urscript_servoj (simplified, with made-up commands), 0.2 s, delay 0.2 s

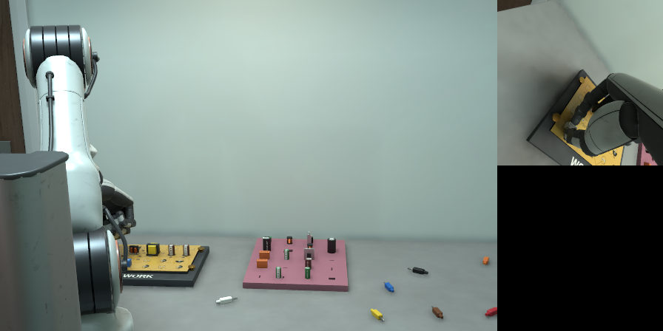R joints -23 32 96 -45 41 29, 667 191 55, -17 -25 -95, 98 6 -19, 0, tips 31 48 177, 31 79 176, 8 57 91, -14 53 83, -30 54 77. Torso joints 487. Base. Camera -658 -344 593, 96 14 -23, 13 -99 -3
servoj([-0.4059, 0.5559, 1.6783, -0.7855, 0.7106, 0.5081])
rq_move(255)
set_thumb([0.031, 0.048, 0.177])
set_index([0.031, 0.079, 0.176])
set_middle([0.008, 0.057, 0.091])
set_ring([-0.014, 0.053, 0.083])
set_little([-0.030, 0.054, 0.077])
set_torso([0.487])
set_base([0.000, 0.000, 0.0000])

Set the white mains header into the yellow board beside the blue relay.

servoj([-0.4031, 0.5523, 1.6917, -0.7842, 0.6885, 0.5326])
set_thumb([0.031, 0.051, 0.177])
set_index([0.030, 0.077, 0.176])
set_middle([0.008, 0.058, 0.091])
set_ring([-0.014, 0.054, 0.083])
set_little([-0.029, 0.053, 0.078])
set_base([0.000, 0.000, -0.0001])
